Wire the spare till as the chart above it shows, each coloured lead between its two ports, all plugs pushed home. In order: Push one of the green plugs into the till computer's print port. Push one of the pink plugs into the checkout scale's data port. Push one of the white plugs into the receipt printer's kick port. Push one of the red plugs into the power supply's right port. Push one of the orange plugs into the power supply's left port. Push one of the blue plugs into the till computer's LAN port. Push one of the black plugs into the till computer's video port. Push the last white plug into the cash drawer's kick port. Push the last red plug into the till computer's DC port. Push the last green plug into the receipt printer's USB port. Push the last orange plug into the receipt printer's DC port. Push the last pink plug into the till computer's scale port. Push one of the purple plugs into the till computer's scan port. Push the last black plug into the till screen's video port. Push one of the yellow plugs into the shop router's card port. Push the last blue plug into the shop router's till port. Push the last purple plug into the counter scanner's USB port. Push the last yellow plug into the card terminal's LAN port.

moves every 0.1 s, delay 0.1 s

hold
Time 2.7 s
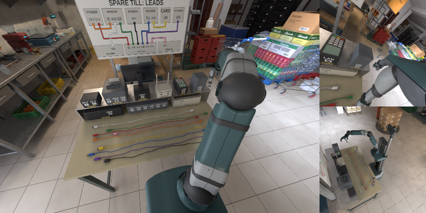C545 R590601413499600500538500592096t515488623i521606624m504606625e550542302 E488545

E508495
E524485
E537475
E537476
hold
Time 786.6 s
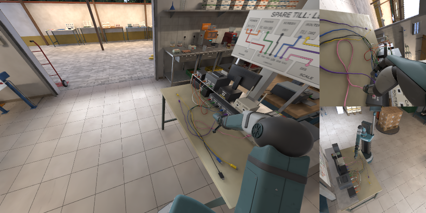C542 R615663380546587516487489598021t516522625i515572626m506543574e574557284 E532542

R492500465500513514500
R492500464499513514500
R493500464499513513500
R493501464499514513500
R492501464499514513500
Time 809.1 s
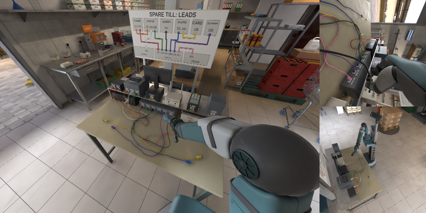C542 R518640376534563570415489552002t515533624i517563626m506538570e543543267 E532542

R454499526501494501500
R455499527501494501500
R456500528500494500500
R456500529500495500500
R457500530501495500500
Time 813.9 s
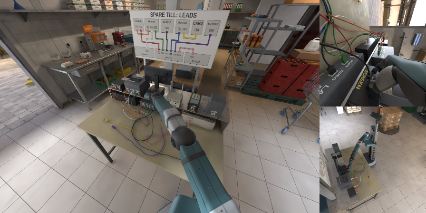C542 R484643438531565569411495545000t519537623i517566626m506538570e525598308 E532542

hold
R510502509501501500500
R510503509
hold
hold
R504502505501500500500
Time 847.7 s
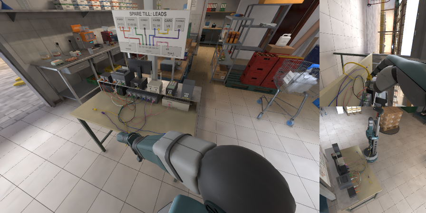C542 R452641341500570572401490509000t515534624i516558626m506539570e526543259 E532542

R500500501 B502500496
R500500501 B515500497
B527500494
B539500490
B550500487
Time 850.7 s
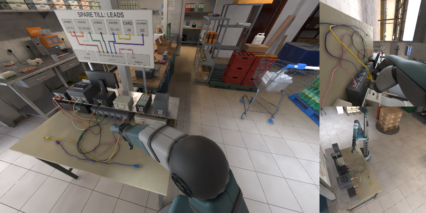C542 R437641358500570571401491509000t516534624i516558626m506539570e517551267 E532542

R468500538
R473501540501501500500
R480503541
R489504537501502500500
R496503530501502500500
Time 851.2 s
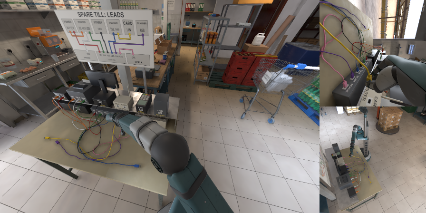C542 R424642379502569572401492511000t515534624i516558626m506539570e507567280 E532542

R500503524501502500500
R501503519
R501502514501501500500
R501501510
R501500505
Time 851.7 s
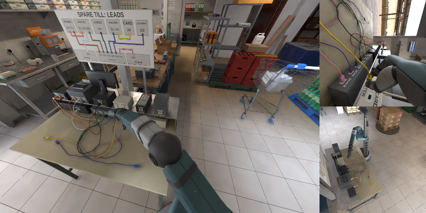C542 R424644390505569572401492514000t515534624i516558626m506539570e504577286 E532542

hold
hold
hold
hold
R506500509502500499500
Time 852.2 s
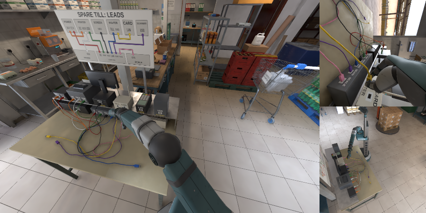C542 R424644391505569573401492514000t515534624i516558626m506539570e504578287 E532542

R511500517503501499500
R510500518
R505499514501501500500
R503500510
R502500508501501500500
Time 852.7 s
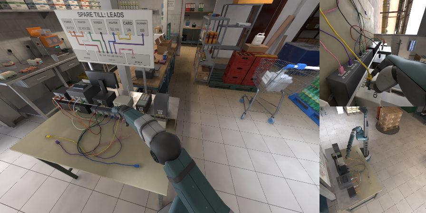C542 R428644398507566574401493515000t516534624i516558626m506539570e505582290 E532542

R502500506
R501500504
R501499503
R502500503
hold
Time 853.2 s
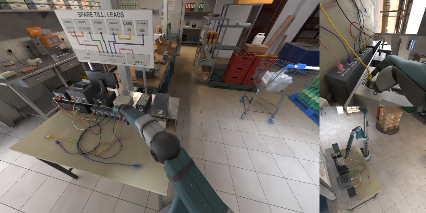C542 R428644400508566575402493516000t516535624i516558626m506539570e505584292 E532542

hold
hold
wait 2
R501500503
R502500504
R503500504
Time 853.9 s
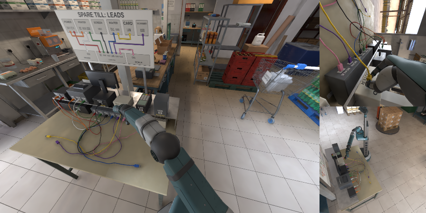C542 R428644401508566575402493516000t516535624i516558626m506539570e505585292 E532542

R503500504500500500500
hold
hold
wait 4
R504500506500501500500
R505500509
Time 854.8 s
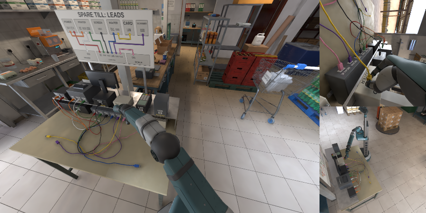C542 R429644402508566575402494516000t516535624i516558626m506539570e505585292 E532542

R506500511
R508500513500502500500
R509502514
R509503514
R507501511
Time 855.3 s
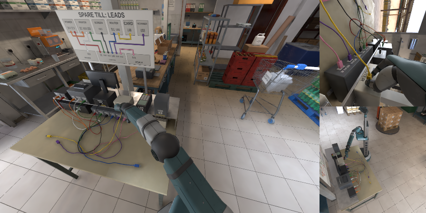C542 R430644405509566575402494518000t519537623i516560626m506539570e506588294 E532542

R505500512
R506501512
hold
Rm500498503
hold
Rm500498503
Rm500498503
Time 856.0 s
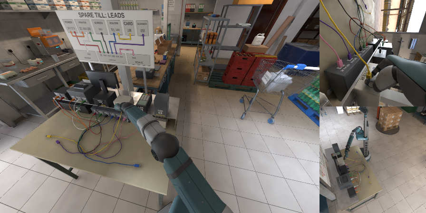C542 R430643406510566575402494518000t520538623i516561626m506537573e505589295 E532542

R505502509i503478492m500498503
R503501506i502481493
R501501502501500500500
R500501500
R500500499500500500500
R500500499
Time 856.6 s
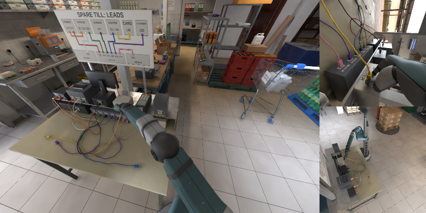C542 R429644404509566575402494517000t519538623i515562626m506535576e505588293 E532542

R499500500
hold
hold
hold
Rt500515494i502486496
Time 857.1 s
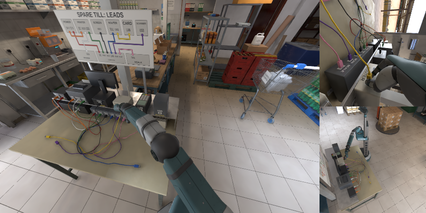C542 R429644404509566575402494517000t519538623i515561626m506535576e505588293 E532542

Rt500504499i501496499
Rt500499500i500501500
R500500500t500497500i500503500
Rt500496500i499506500
Rt498489500i499509499m500502500
Rt497489501i500506499m500504498
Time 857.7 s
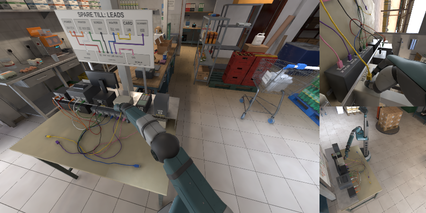C542 R429644404509566575402494517001t519534623i515564626m506535576e505588293 E532542

Rt497493501i500502499m500504500
Rm500506499
hold
R500499499m500504499
R500496496m500502500
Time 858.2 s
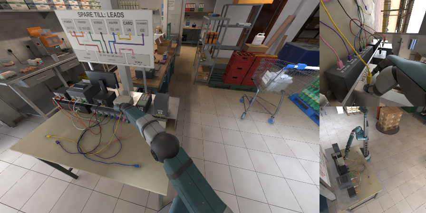C542 R429644404509566575402494517016t515524625i515570625m506541574e505588293 E532542

R501493492500500500500
R501490489500499500500
R500487486
R500485483499499501500
R501484482
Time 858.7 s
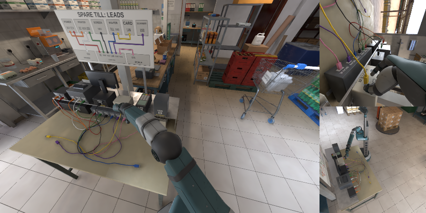C542 R429640399508566575401494516017t515524625i515570625m506543574e506581290 E532542

R501484483499499500500
R501487486
hold
R500499498500500500500
hold
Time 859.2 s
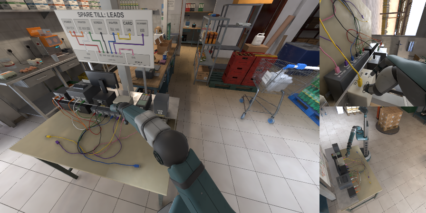C542 R430633392507567574401494514017t515524625i515570625m506543574e508572285 E532542

hold
hold
hold
R500499498
R498498486500498500500
R495496473500497500500
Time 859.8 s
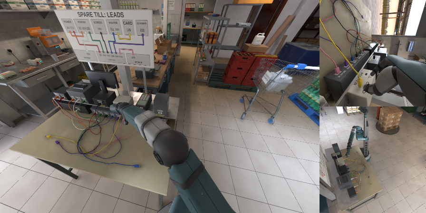C542 R429633391506567574401493514017t515524625i515570625m506543574e508572285 E532542

R494496460498497501500
R497498454496498503500
R506501459492503506500
R515504468489507509500
R519506476487510510500
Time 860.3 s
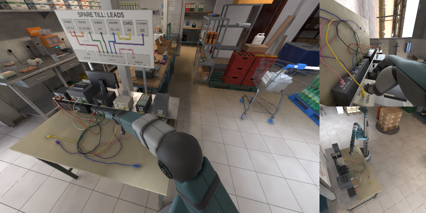C542 R429632371501572569402488514017t515524625i515570625m506543574e511560275 E532542

R520507482487511510500
R521507486488511510500
R522508489489511510500
R522508491488512510500
R522507491488512510500
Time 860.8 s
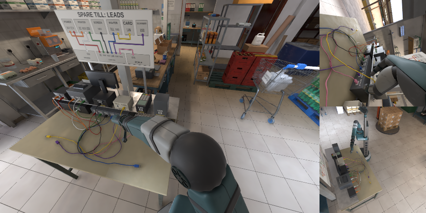C542 R440637361498585552411475537017t515524625i515570625m506543574e517552270 E532542

R522508491489512510500
R523508491489512510500
R523508492489512509500
R523508492490512509500
R523508492490512510500
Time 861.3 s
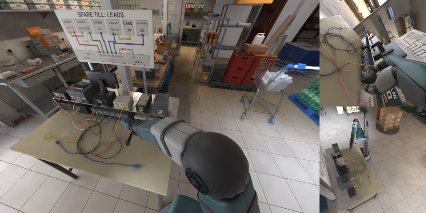C542 R451641356491593535427470562017t515524625i515570625m506543574e523548267 E532542

R523508491490513510500
R523509491490513510500
R523509491490513510500
R523508491490513509500
R523508491490513509500
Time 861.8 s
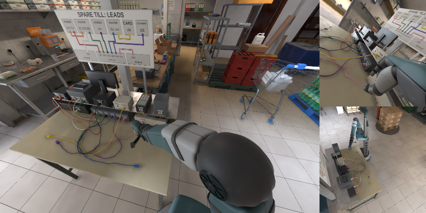C542 R463646350479595521450471582017t515524625i515570625m506543574e528545264 E532542

R524509491491513510500
R524510491491513510500
R523509491491513510500
R523509491491514510500
R524509490492514510500
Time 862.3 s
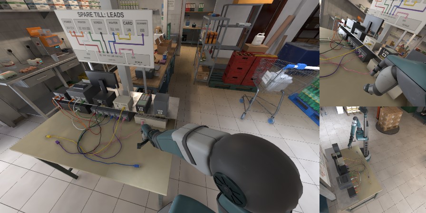C542 R474651345466593512477479595017t515524625i515570625m506543574e532543262 E532542

R524509490492514510500
R523509490492514509500
R523510490492513509500
R522509491493513509500
R520508492494512508500
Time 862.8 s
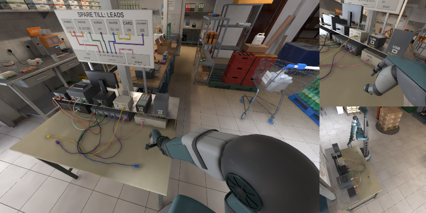C542 R485656339452587510505492600017t515524625i515570625m506543574e536541261 E532542

R513505495496508505500
hold
hold
hold
B496500499
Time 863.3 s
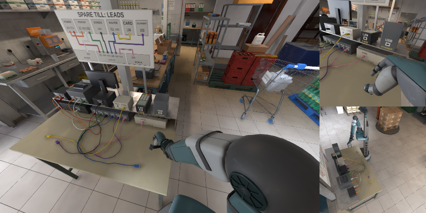C542 R489657337447584510515497599017t515524625i515570625m506543574e537541261 E532542

B484500496
B468500493
B455500491
B447500489
B447500488
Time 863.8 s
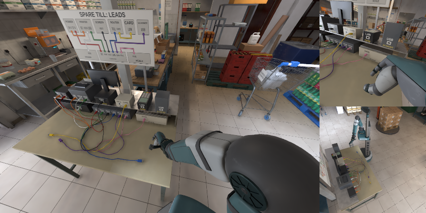C542 R489657337447584510514497599017t515524625i515570625m506543574e538541263 E532542

B453500489
B464500491
B480500494
B495500501
B503500511
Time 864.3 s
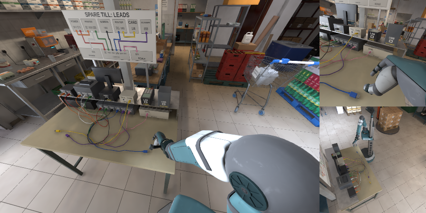C542 R490657338447584511515497599017t515524625i515570625m506543574e538541262 E532542

B505500523
B506500535
R499500499 B508500546
R500500500 B510500555
R499500500500500500500 B511501563
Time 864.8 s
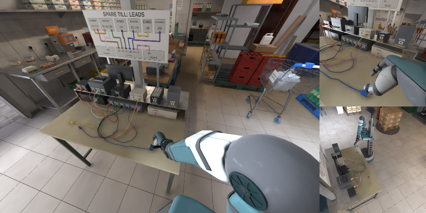C542 R489657337447584510514497599017t515524625i515570625m506543574e538541261 E532542

B512501570
B513501575
B514501578
B514501580
B514501579
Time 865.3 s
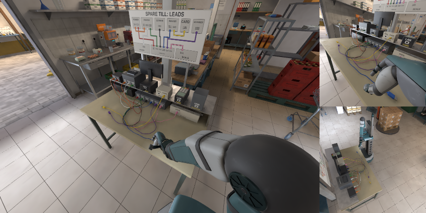C542 R489657337447584510514497599017t515524625i515570625m506543574e538541260 E532542

B513501576
R500500499 B512501572
B511501566
B510501559
B509501549
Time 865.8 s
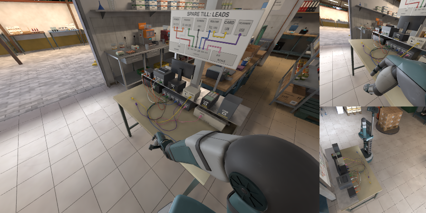C542 R489657337447584510514497599017t515524625i515570625m506543574e538541260 E532542

B507500539
R501499500 B505500528
B502500517
R501500500
hold
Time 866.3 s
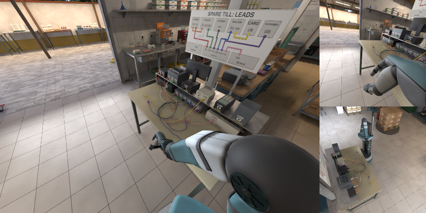C542 R489657337447584510514497599017t515524625i515570625m506543574e537541261 E532542

hold
R513501501500503500500
R527502501500506500500
R539503501500509501500
R546504502500511501500
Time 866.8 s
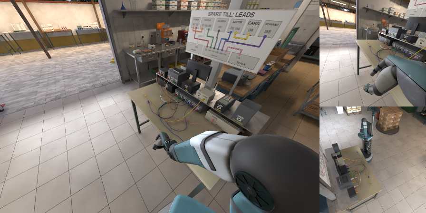C542 R497658338447584513520497598017t515524625i515570625m506543574e539540260 E532542

R550505503500512500500
R552505504500512500500
R552504506500513500500
R552504509500513499500
R553505510499513499500
